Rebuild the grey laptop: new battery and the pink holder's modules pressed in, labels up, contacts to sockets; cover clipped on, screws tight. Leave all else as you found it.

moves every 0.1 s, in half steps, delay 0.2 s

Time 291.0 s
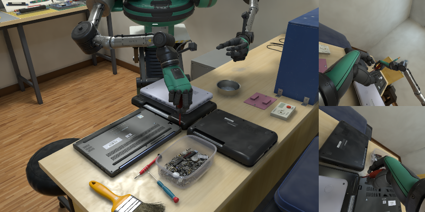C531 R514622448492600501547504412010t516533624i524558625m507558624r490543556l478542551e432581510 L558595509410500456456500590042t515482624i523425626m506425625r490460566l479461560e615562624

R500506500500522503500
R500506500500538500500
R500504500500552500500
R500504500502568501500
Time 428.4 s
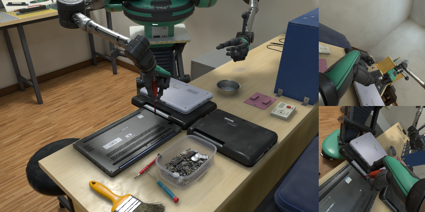C531 R494623468501599488559509580009t516533624i524558625m506556625r490543556l478542551e421556505 L558595509410500456456500590042t515482624i523425626m506425625r490460566l479461560e615562624

R497504500501594498500
R499504502500588500500
R499504502500582500500
R500506500500576500500
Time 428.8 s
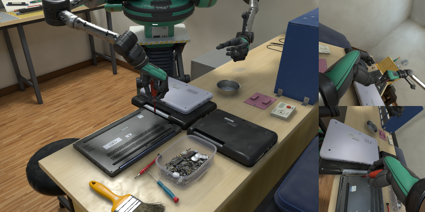C531 R493622468493599490595509528009t516533624i524558625m506556625r490543556l478542551e407554511 L558595509410500456456500590042t515482624i523425626m506425625r490460566l479461560e615562624

R500506500501566498500
R499504502501552498500
R499504502500530500500
hold
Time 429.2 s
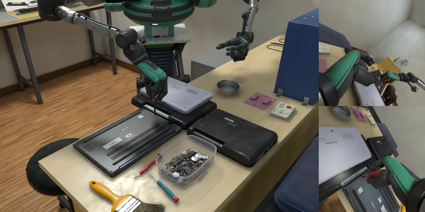C531 R493622468489599496594509467009t516533624i524558625m506556625r490543556l478542551e403550513 L558594509410500456456500590042t515482624i523425626m506425625r490460566l479461560e615562624

hold
hold
R499504502502510501500
R499506502502526501500
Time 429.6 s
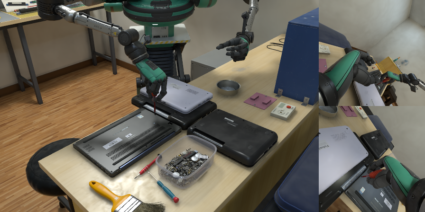C531 R493622468489599497589508455009t516533624i524558625m506556625r490543556l478542551e402550513 L558594509410500456456500590042t515482624i523425626m506425625r490460566l479461560e615562624

R499506502500542500500
R499506502500556500500
R499506502502566501500
R499504502502574501500
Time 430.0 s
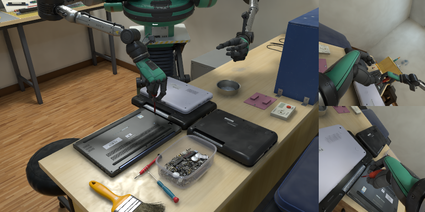C531 R493622468489599499580509441009t516533624i524558625m506556625r490543556l478542551e403550513 L558594509410500456456500590042t515482624i523425626m506425625r490460566l479461560e615562624

R499506502502582501500
R500506500500590503500
R499504502500598503500
R497504500500604503500
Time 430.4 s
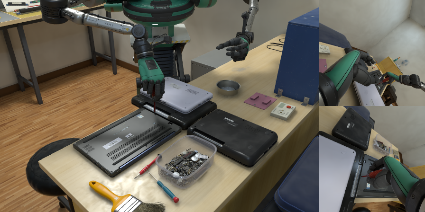C531 R493622468490599505540509409009t516533624i524558625m506556625r490543556l478542551e407553511 L558595509410500456456500590042t515482624i523425626m506425625r490460566l479461560e615562624

R497506500499602502500
R499506502499596502500
R499504502502584501500
R499504502502568501500
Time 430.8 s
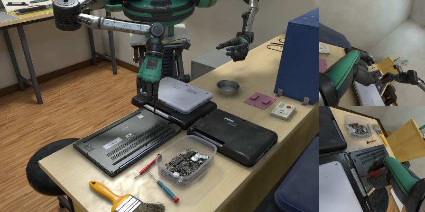C531 R493622468495599511470509405009t516533624i524558625m506556625r490543556l478542551e420559505 L558594509410500456456500590042t515482624i523425626m506425625r490460566l479461560e615562624

R500504503502544501500
hold
R499504502t501516494i498490496m500497499
hold
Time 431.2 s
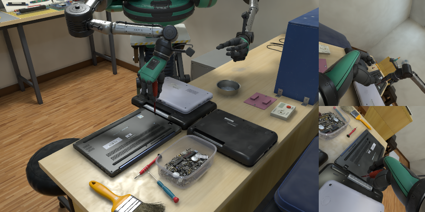C531 R493622468501599512429509430009t516533624i524558625m506556625r490543556l478542551e429563504 L558595508410500456456500590042t515482624i523425626m506425625r490460566l479461560e615562624

hold
R500500503e503490497
R500492503e501480496
R502490501500472500500e484466497
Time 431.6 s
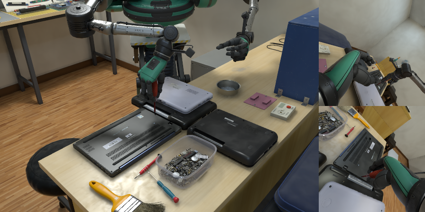C531 R493622468501599512427509432009t516533624i524558625m506556625r490543556l478542551e430563504 L558594509410500456456500590042t515482624i523425626m506425625r490460566l479461560e615562624

R501492498500426500500e455460505
R500496500500396500500e431474516
R500498503500386500500
R500498503500384500500
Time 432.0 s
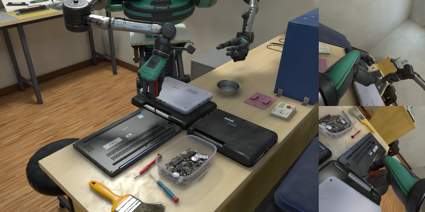C531 R493621468498599512446509416009t516533624i524558625m506556625r490543556l478542551e426557503 L558595508410500456456500590042t515482624i523425626m506425625r490460566l479461560e615562624

R500498503501384498500
R502498501501386498500e435482533
R500498503500388497500
R500498503500394497500
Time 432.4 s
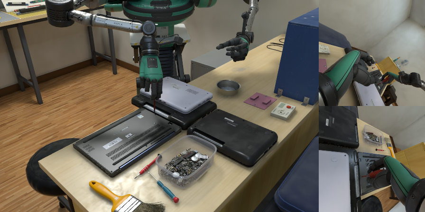C531 R493621468489599507526510404009t516533624i524558625m506556625r490543556l478542551e410555509 L558594508410500456456500590042t515482624i523425626m506425625r490460566l479461560e615562624

R500498500501404496500
R501498498501410496500
R500498500500412497500e505500497
R500498500501412498500
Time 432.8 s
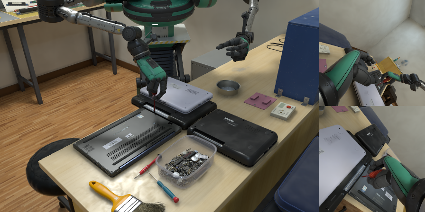C531 R493621469487599498585510448009t516533624i524558625m506556625r490543556l478542551e402552514 L558594509410500456456500590042t515482624i523425626m506425625r490460566l479461560e615562624

R500496500501408498500
R499498502501396498500
R499500502500388500500
R500500500502384501500e579512463
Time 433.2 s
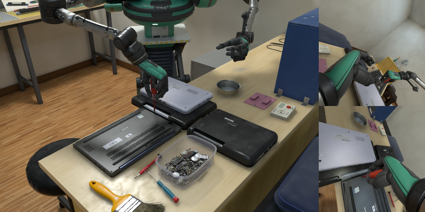C531 R493621468491599491599510510009t516533624i524558625m506556625r490543556l478542551e405554512 L558594509410500456456500590042t515482624i523425626m506425625r490460566l479461560e615562624

R500500500502384501500
R500498500502384501500e589498469
R497500500502386501500e591488473
R498500499500386503500
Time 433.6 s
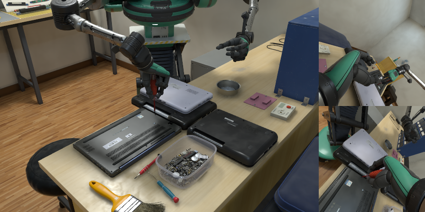C531 R493621468501599488559509580009t516533624i524558625m506556625r490543556l478542551e419557505 L558595508410500456456500590042t515482624i523425626m506425625r490460566l479461560e615562624

R498500499500402503500e571486488
R500500500500444503500
hold
hold
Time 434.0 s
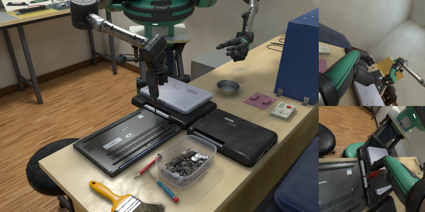C531 R493621469509599493485509598009t516533624i524558625m506556625r490543556l478542551e436555501 L558595508410500456456500590042t515482624i523425626m506425625r490460566l479461560e615562624

hold
hold
R500500497
R500502497
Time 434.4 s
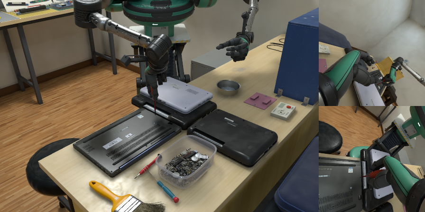C531 R493621469509599494477508597009t516533624i524558625m506556625r490543556l478542551e438555501 L558594508410500456456500590042t515482624i523425626m506425625r490460566l479461560e615562624

R500506497
R498506499
hold
hold
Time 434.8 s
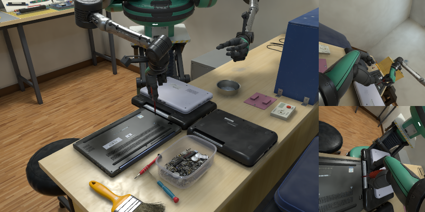C531 R493622468509599493477508597009t516533624i524558625m506556625r490543556l478542551e438555501 L558595508410500456456500590042t515482624i523425626m506425625r490460566l479461560e615562624

hold
R502502501
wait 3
R500500500
R500498500
R502498501
hold
R502500501
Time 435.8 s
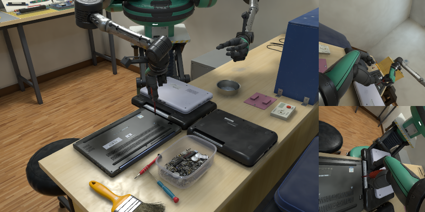C531 R493622468509599493477508597009t516533624i524558625m506556625r490543556l478542551e438555501 L558595508410500456456500590042t515482624i523425626m506425625r490460566l479461560e615562624

hold
R500502500
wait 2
R500502500500502500500
R500502500500514500500
R500502500500530500500
R500504500498548499500
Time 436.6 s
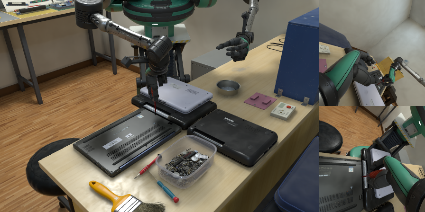C531 R494623468509599493478509597009t516533624i524558625m506556625r490543556l478542551e438556501 L558595509410500456456500590042t515482624i523425626m506425625r490460566l479461560e615562624

R500504500498564499500
R500502500500580500500
R501504498501594498500m500496498
R500504497501602498500
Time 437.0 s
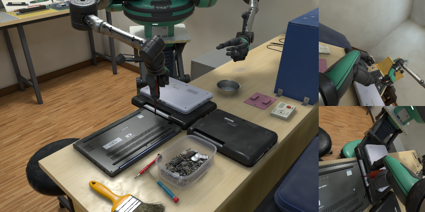C531 R494623468506599490510509599009t516533624i524558625m506556625r490543556l478542551e432557502 L558594509410500456456500590042t515482624i523425626m506425625r490460566l479461560e615562624

R498504499500604500500
R497504500498604499500
R497504500498602499500
R497504500501596498500
